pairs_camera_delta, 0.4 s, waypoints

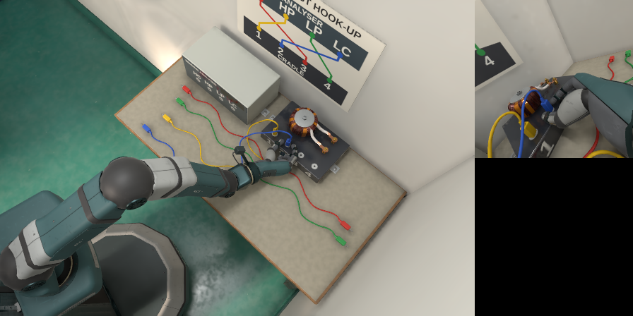R 149 -38 1118, 39 -69 61, 91 38 -15, 11, tips 16 28 124, 16 65 125, 7 43 65. Camera 1087, -2 -35 -94

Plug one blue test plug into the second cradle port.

position x=-8 y=+9 z=-9 rotation rx=+0.0 ry=+0.2 rz=+0.5 grip=-1 thumb thumb_x=+0 thumb_y=-1 thumb_z=+0 index index_x=-1 index_y=+0 index_z=+0 middle middle_x=-1 middle_y=+0 middle_z=+9
